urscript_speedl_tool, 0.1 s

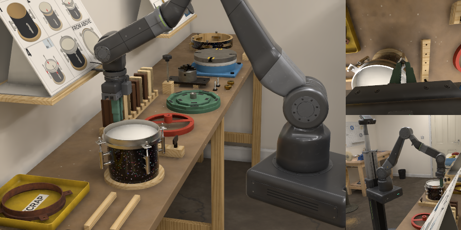R -187 622 1634, 0 100 0, 29 0 96, 10. Base. Camera 1618, -1 36 93, 100 3 0

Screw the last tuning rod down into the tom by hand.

speedl(in_tool([-0.002, 0.001, 0.004, 0.00, 0.00, 0.00]), a=5)
rq_move(254)
set_base([0.000, 0.000, 0.00])
